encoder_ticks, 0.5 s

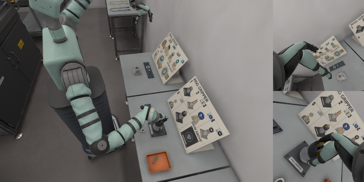R joints -2 61 -13 107 56 -61 48, 405 -416 109, 0 1 -100, 100 -6 0, 68, tips 13 -1 104, 18 79 105, 4 79 105. L joints 122 48 -84 93 121 -98 102, 475 38 545, 0 0 -100, -100 0 0, 81, tips 13 10 103, 18 -89 104, 3 -90 105. Torso joints 416. Base. Camera 88 -750 960, 26 57 -78, 92 -39 2
2030,2741,1897,3265,2689,1354,2589,68,13,-1,104,18,79,105,4,79,105,3441,2597,1094,3106,3425,938,3204,81,13,10,103,18,-89,104,3,-90,105,416,0,0,2048

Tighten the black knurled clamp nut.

2166,2790,1828,2996,3417,1259,1514,69,13,-2,104,17,79,105,4,79,105,3440,2598,1094,3108,3424,939,3204,81,13,10,103,18,-89,104,3,-90,105,417,0,0,2048
